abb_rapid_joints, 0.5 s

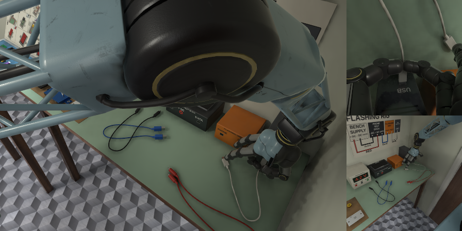R joints 47 66 29 77 -24 47 -113, 764 -342 28, 4 17 -98, -14 98 16, 0, tips 0 -13 158, 30 95 177, 0 6 161, -30 95 176. Torso joints 579. Camera 248 -457 676, 52 50 -69, 71 -70 3
MoveAbsJ [46.6,65.7,29.4,77.3,-24.0,46.6,-112.9], vmax, fine, tool0;
g_MoveTo 0.0;
Set_thumb [0.0,-13.5,158.4];
Set_index [30.3,94.9,176.7];
Set_middle [0.0,6.4,161.2];
Set_ring [-30.3,95.3,175.8];
Set_torso [579.4];

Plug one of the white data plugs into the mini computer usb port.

MoveAbsJ [47.0,65.7,30.1,76.9,-23.5,47.3,-113.3], vmax, fine, tool0;
Set_thumb [0.0,2.2,148.2];
Set_index [30.3,94.8,176.8];
Set_middle [0.0,-18.6,143.1];
Set_ring [-30.3,95.1,176.0];
